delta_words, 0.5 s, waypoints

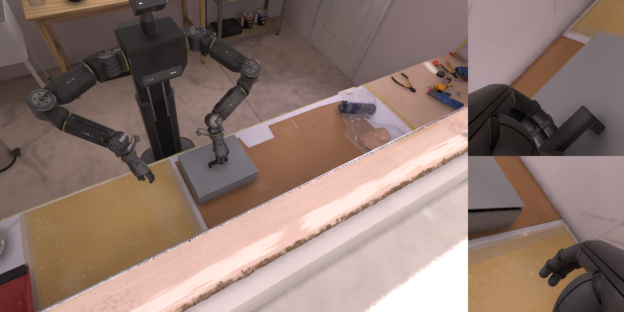R -311 1085 613, 0 100 0, 78 0 -62, 54, tips 12 6 105, 20 73 106, 6 72 106, -9 33 55, -18 33 50. L 4 1132 739, 1 100 -5, -41 5 91, 13, tips 13 -26 104, 20 -52 105, 5 -51 105, -9 -36 47, -18 -35 43. Base. Camera 1248, 6 83 56, 100 -7 0

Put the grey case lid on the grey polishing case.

R right 0 open 1t500500500i500500500m500500500r500500500l500500500 L left 1 down 3 cw 2 close 13t502483494i498510497m500508496r500501499l500500500 B500500500
